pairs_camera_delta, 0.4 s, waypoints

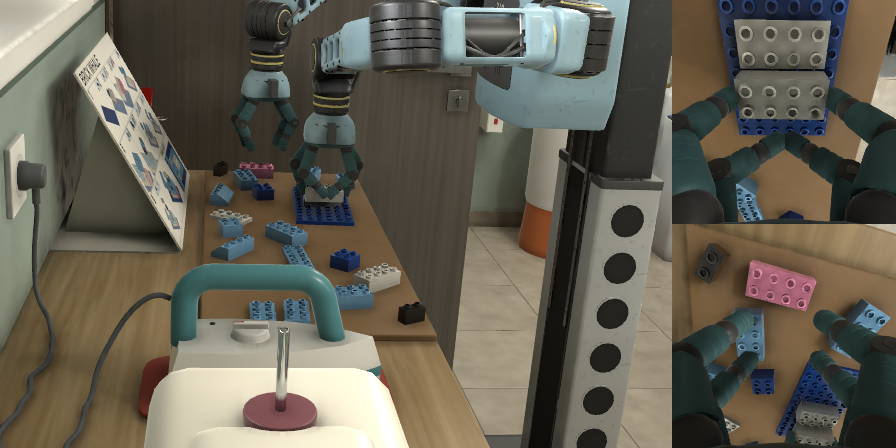R -133 -153 1782, -6 95 31, 93 -6 35, 43, tips 19 -30 131, 19 30 131, -19 30 131, -19 -30 131. L -17 -55 1604, -6 95 31, 100 3 9, 56, tips 19 35 130, 19 -38 131, -19 -5 124, -19 6 124. Base. Camera 506, 6 -95 -31

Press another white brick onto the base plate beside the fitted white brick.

R: thumb thumb_x=+0 thumb_y=+0 thumb_z=+0 index index_x=+0 index_y=+0 index_z=+0 middle middle_x=+0 middle_y=+0 middle_z=+0 ring ring_x=+0 ring_y=+0 ring_z=+0 | L: position x=-1 y=+12 z=+6 rotation rx=+0.0 ry=+0.0 rz=+0.1 grip=-14 thumb thumb_x=+0 thumb_y=-32 thumb_z=-10 index index_x=+0 index_y=+48 index_z=-19 middle middle_x=+0 middle_y=+14 middle_z=-8 ring ring_x=+0 ring_y=-14 ring_z=-8 | base forward=+0 left=+0 turn_left=+0.0
